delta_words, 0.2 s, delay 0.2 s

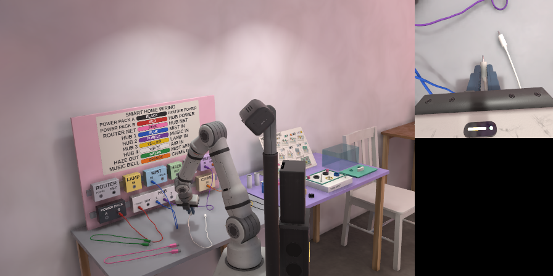R -135 866 1874, 13 87 48, 97 0 -25, 11. Base. Camera 1691, -1 25 97, 100 6 0

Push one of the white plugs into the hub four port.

R left 8 up 51 away 65 ccw 20 close 11 B500500500
